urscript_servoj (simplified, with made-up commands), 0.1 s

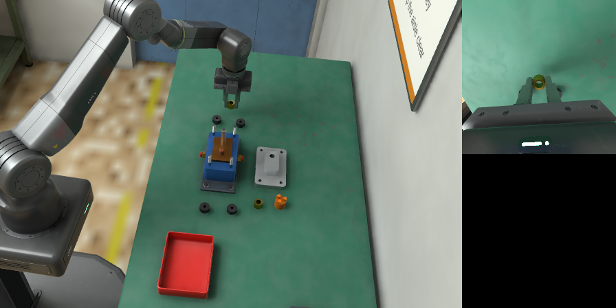R joints -55 64 53 0 63 -38, 496 509 46, 0 -1 -100, 100 6 0, 23. Torso joints 513. Base. Camera 591 -696 1175, -4 66 -75, 99 14 6
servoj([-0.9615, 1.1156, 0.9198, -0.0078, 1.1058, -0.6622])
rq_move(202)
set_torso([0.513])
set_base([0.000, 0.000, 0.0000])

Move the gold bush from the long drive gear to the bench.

servoj([-0.9654, 1.1537, 0.9057, -0.0062, 1.0776, -0.6589])
rq_move(255)
set_base([0.000, 0.000, 0.0001])
